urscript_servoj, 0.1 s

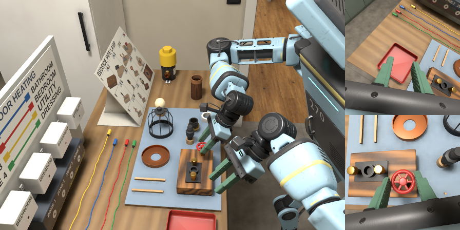R joints 100 30 -91 121 48 -93 -84, 477 -97 104, 54 -5 -84, -9 -100 0, 46. L joints 109 44 -79 129 -130 96 84, 506 177 240, 70 7 -71, 9 -100 0, 35. Torso joints 461. Base. Camera 680 700 927, -10 -76 -64, -99 16 -4
servoj([1.7497, 0.5320, -1.5913, 2.1204, 0.8314, -1.6159, -1.4739]) # right
rq_move(148) # right
servoj([1.8943, 0.7714, -1.3832, 2.2474, -2.2616, 1.6781, 1.4671]) # left
rq_move(174) # left
set_torso([0.461])
set_base([0.000, 0.000, 0.0000])

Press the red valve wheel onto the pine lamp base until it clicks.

servoj([1.7416, 0.5314, -1.5979, 2.1174, 0.8198, -1.6104, -1.4720]) # right
rq_move(175) # right
